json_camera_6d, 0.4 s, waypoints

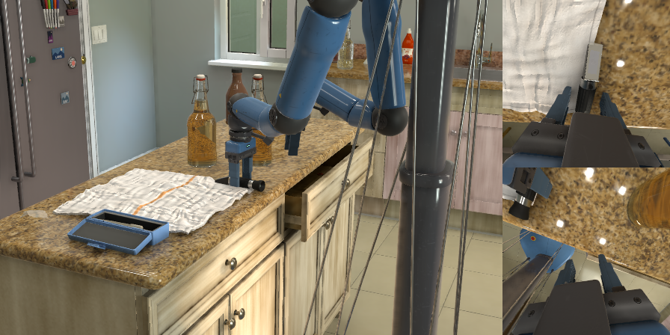R 123 -58 2157, -9 94 33, -15 -34 93, 46. L -31 36 2083, 0 96 29, 53 -24 81, 56. Base. Camera 1579, 0 -96 -29
{"right": {"position": [0.123, -0.058, 2.157], "rotation": [-0.985, -0.038, -0.169, -0.146, -0.344, 0.927], "gripper": 0.046}, "left": {"position": [-0.031, 0.036, 2.083], "rotation": [-0.846, -0.158, 0.510, 0.534, -0.243, 0.810], "gripper": 0.056}, "base": [0.000, 0.000, 0.000]}

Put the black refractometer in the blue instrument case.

{"right": {"position": [0.123, -0.058, 2.157], "rotation": [-0.985, -0.039, -0.169, -0.146, -0.344, 0.927], "gripper": 0.046}, "left": {"position": [-0.031, 0.036, 2.083], "rotation": [-0.846, -0.156, 0.510, 0.534, -0.245, 0.810], "gripper": 0.002}, "base": [0.000, 0.000, 0.000]}
